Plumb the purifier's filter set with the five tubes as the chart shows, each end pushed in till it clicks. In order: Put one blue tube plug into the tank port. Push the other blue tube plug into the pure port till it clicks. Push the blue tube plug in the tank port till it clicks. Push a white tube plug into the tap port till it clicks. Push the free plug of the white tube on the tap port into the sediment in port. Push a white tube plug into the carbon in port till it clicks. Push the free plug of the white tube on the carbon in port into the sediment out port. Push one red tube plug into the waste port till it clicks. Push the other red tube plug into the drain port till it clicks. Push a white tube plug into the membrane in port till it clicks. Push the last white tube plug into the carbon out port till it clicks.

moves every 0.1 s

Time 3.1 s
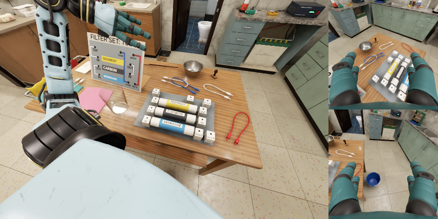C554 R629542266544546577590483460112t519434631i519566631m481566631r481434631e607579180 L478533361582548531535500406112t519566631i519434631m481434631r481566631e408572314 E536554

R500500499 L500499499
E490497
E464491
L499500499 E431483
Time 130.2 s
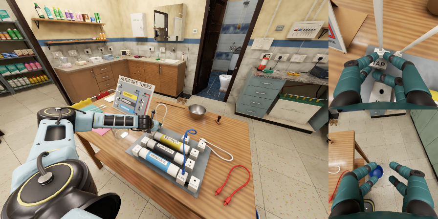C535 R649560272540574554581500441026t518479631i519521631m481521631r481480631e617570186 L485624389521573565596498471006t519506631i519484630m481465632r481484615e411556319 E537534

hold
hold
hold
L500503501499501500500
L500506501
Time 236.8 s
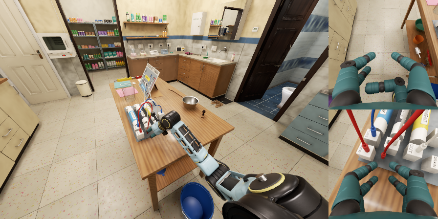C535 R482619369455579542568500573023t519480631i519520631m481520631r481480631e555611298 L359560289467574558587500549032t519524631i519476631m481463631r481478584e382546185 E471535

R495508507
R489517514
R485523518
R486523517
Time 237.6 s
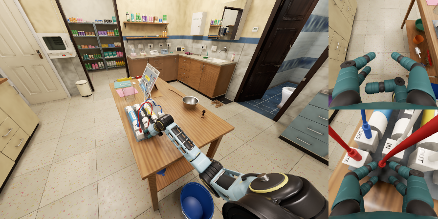C535 R475630377455579542568500573023t519480631i519520631m481520631r481480631e550610300 L359560289467574558587500549032t519524631i519476631m481463631r481478584e382546185 E471535

hold
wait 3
Rt500505500i500495500m500495500r500504500
hold
Rt500506500m500495500r500504500
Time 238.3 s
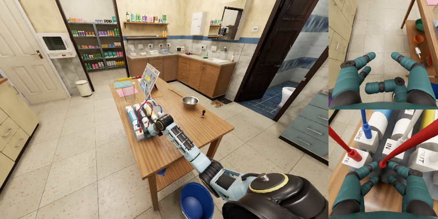C535 R475630377455578542568500573017t519484631i519517631m481517631r481482631e549610300 L359560289467574558587500549032t519524631i519476631m481463631r481478584e382546185 E471535

Rt500506500i500495500m500495500r500504500
Rt500506500m500495500r500504500
Rt500500499i500501500m500495500r500504500
Rt500499499i500500499m500495500r500504500
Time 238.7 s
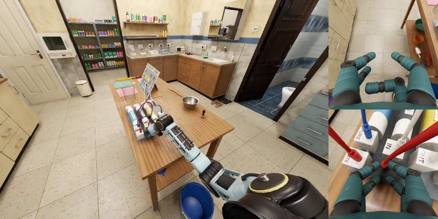C535 R475630377455578543568500573012t519488632i519516632m481512631r481486631e550610300 L359560289467574558587500549032t519524631i519476631m481463631r481478584e382546185 E471535

Rm500495500r500504500
Rm500495500r500504500
Rm500495500r500504500
Rm500495500r500504500
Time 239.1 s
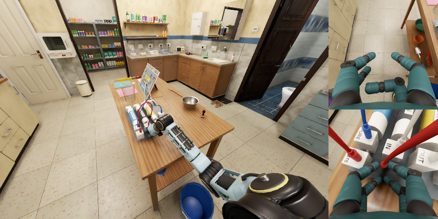C535 R475630377455578543568499573014t519486631i519516631m481507631r481491631e549610300 L359560289467574558587500549032t519524631i519476631m481463631r481478584e382546185 E471535

Rr500504500
Rt500504499i500494498m500493497r500506498
Rt500515493i500478490m500478487r500521488
Rt500524487i500466479m500466474r500532476
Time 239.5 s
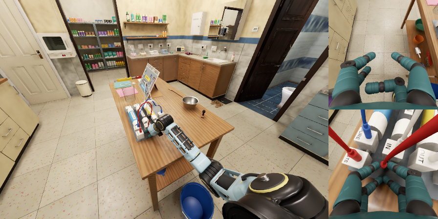C535 R475630377455578543568499573010t519488630i519514630m481505631r481494631e549610300 L359560289467574558587500549032t519524631i519476631m481463631r481478584e382546185 E471535

Rt500525485i500463476m500464470r500535472
Rt500520490i500470483m500470479r500529480
Rt500517492i500473486m500473482r500525484
hold
R501500500
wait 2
R501499499
R502498498
R503498496
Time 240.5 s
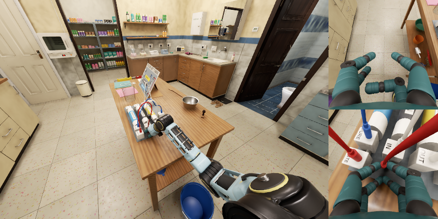C535 R475630377455578542568500573008t519489630i519513630m481504630r481494630e550610300 L359560289467574558587500549032t519524631i519476631m481463631r481478584e382546185 E471535

R504498495t500515493i500476488m500476485r500523486
R504499494t500510496i500483492m500482490r500517491
R503501495
R502502497
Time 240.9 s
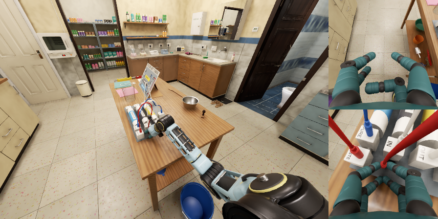C535 R476629375455578543568500573009t519488630i519514630m481504631r481494630e551610298 L359560289467574558587500549032t519524631i519476631m481463631r481478584e382546185 E471535

R501504499
R501505500
R501507500t500513494i500479490m500478487r500520488
R500509500t500516492i500475487m500475484r500524485
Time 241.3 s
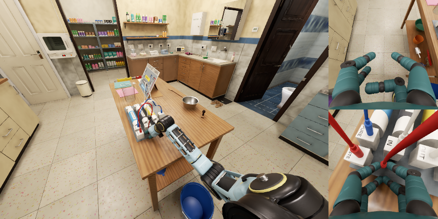C535 R476630375455578543568499573009t519488630i519514630m481504630r481494630e551611299 L359560289467574558587500549032t519524631i519476631m481463631r481478584e382546186 E471535

R500511500t500519490i500471484m500472480r500528481
R500512500t500521489i500468481m500469477r500531478
R501500500t500524486i500464476m500465473r500535473
Ri500464475m500465472r500535472
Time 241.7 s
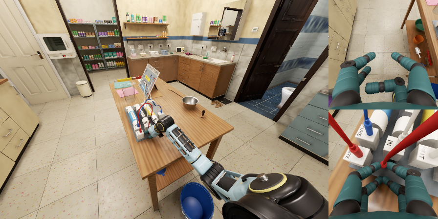C535 R476630376455578543568499573008t519489630i519513630m481503630r481494630e550611299 L359560289467574558587500549032t519524631i519476631m481463631r481478584e381547186 E471535

hold
hold
hold
hold
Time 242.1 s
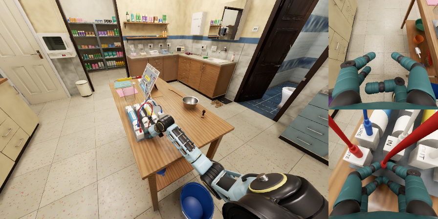C535 R476630375455578543568499573008t519489630i519513630m481503630r481494630e551610298 L359560289467574558587500549032t519524631i519476631m481463631r481478584e382546185 E471535

R501486499t500522488i500467479m500468476r500532476
R502472499t500518491i500472484m500472481r500528482
R507457500t500515493i500477488m500477486r500523486
R514451502t500510496i500483493m500483491r500517491
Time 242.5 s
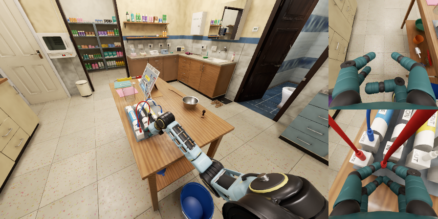C535 R477623375455578543568500573008t519489630i519513630m481504630r481494630e550609300 L359560289467574558587500549032t519524631i519476631m481463631r481478584e382546185 E471535

R525454505501499501500t500513494i500479490m500479487r500521488
R536461509t500516492i500475487m500475484r500524485
R545473515501499502500t500519490i500471483m500471480r500528481
R549482522501499502500t500521489i500468481m500468477r500531478
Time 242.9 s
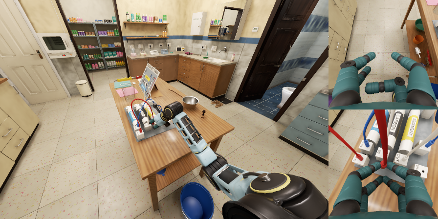C535 R486610378453577543567500574008t519489630i519513630m481504630r481494630e554606304 L359560289467574558587500549032t519524631i519476631m481463631r481478584e382546185 E471535

R547492530501499502500t500523487i500465477m500466473r500534474
R543500537502499502500t500518491i500472484m500472481r500528482
R536506542502499502500t500513494i500479490m500479487r500521488
R529511545502499502500t500516493i500475487m500475484r500524485
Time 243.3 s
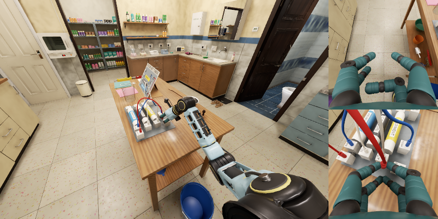C535 R500609390451576543566500575008t518489630i519513630m481504630r481494630e559603307 L359560289467574558587500549032t519524631i519476631m481463631r481478584e382546185 E471535

R522514540502499502500t500519490i500472483m500472480r500528481
R516514532t500521489i500468481m500469477r500531478
R509510520t500524486i500466477m500466473r500534474
Rt501525485i500465476m500465471r500535472
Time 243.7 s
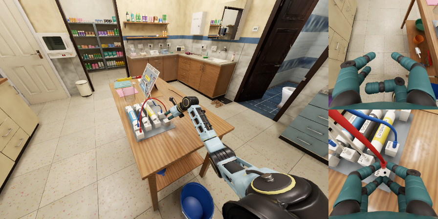C535 R506613401449574543565501576008t518489630i519513630m481504630r481494630e559600310 L359560289467574558587501549032t519524631i519476631m481463631r481478584e382546185 E471535

hold
Rt501520490i500471483m500470479r500529480
R501500499t500514493i500479489m500478486r500521487
Rt500511496i500484493m500483490r500517491
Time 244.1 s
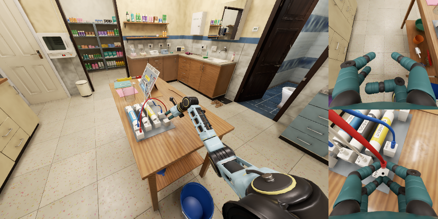C535 R506614402449574544566500576008t519489630i519513630m481504630r481494630e559600311 L359560289467574558587500549032t519524631i519476631m481463631r481478584e382546185 E471535

hold
hold
hold
hold
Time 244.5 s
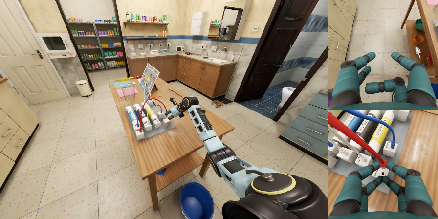C535 R506614402449574544566500575009t518488631i519513630m481504630r481494630e559600311 L359560289467574558587501549032t519524631i519476631m481463631r481478584e382546185 E471535

R501500499499501500500
R501502497498503500500
R502503496497505499500
R502504495496506499500
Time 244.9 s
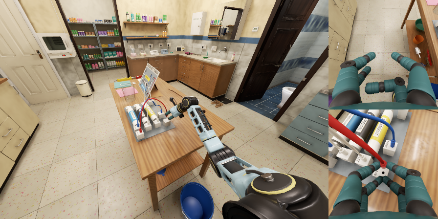C535 R506614402451575544568501574009t518488631i519513630m481504630r481494630e559600310 L359560289467574558587501549032t519524631i519476631m481463631r481478584e382546185 E471535

R503505495495506499500
R503505495495506499500
R503505495496506499500
R502504495496506499500
